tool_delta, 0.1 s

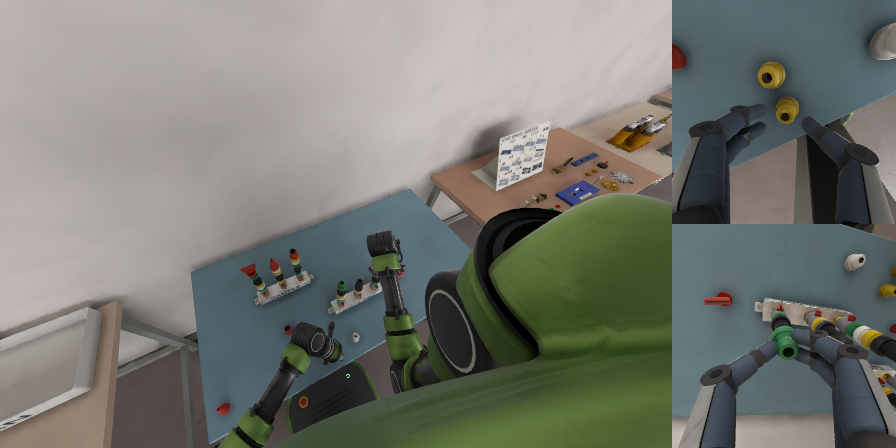R 166 785 383, -9 99 -7, -75 -12 -65, 14, tips 0 -14 143, 12 16 145, -12 16 145. L -39 931 121, -13 99 3, 96 13 -23, 38, tips 0 28 146, 12 -27 147, -12 -27 147. Base. Camera 1788, 0 79 61, 100 0 0

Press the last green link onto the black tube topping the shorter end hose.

R501500491500500501502t500498500i500502500m500502500 L499505521500500500483t500492500i500508500m500508500
